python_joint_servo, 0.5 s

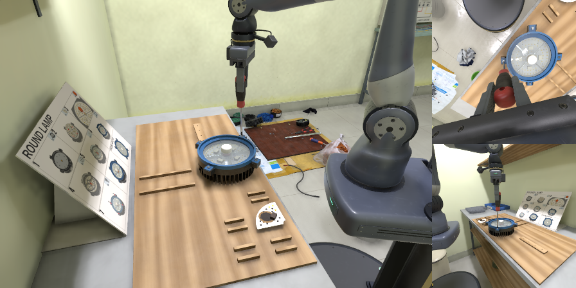R joints 18 17 86 0 77 -7, 441 -120 248, 1 0 -100, 18 98 0, 31. Torso joints 501. Camera 384 696 545, 15 -84 -52, -99 -16 -2
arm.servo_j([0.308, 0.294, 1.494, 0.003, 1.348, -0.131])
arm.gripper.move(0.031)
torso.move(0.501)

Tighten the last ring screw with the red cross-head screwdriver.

arm.servo_j([0.311, 0.301, 1.506, 0.004, 1.331, -0.146])
arm.gripper.move(0.022)
